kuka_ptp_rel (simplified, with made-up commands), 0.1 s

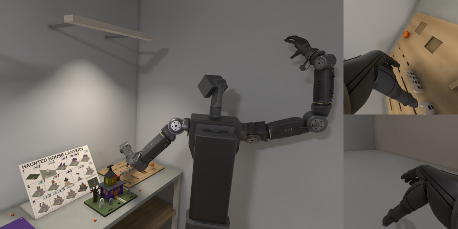R joints 38 109 58 85 128 -60 -17, 128 -360 960, 96 28 -6, -8 45 89, 81, tips 13 -10 103, 18 89 104, 3 90 105, -11 90 102, -24 88 86. L joints -18 39 35 84 70 -60 -70, 368 570 83, 14 24 -96, -89 45 -2, 53, tips 13 6 105, 13 -84 105, 5 -36 62, -8 -33 56, -18 -33 50. Torso joints 854. Base. Camera -1123 108 818, 97 11 -21, 12 -99 6

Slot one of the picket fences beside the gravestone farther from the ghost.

L: PTP_REL {A1 1.01, A2 0.17, A3 -0.76, A4 -1.31, A5 -0.01, A6 0.26, A7 -0.49}
L: GRIP(52.8)
